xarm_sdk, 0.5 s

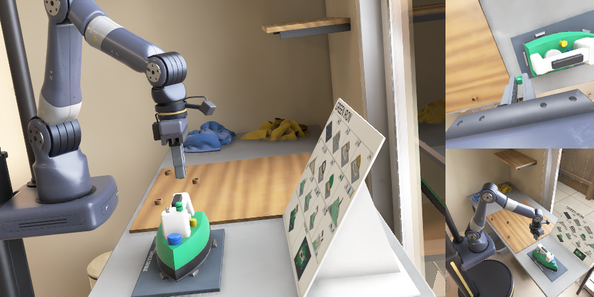R 421 -280 953, 0 0 -100, 0 -100 0, 13. Base. Camera 591 -1496 1269, -6 97 -22, 99 3 -12
arm.set_servo_cartesian([420.5, -279.5, 953.1, -179.9, 0.1, -0.2])
arm.set_gripper_position(99)
base.move(0.0, 0.0, 0.0)

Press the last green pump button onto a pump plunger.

arm.set_servo_cartesian([411.4, -391.5, 954.6, -180.1, 0.1, -0.2])
arm.set_gripper_position(0)
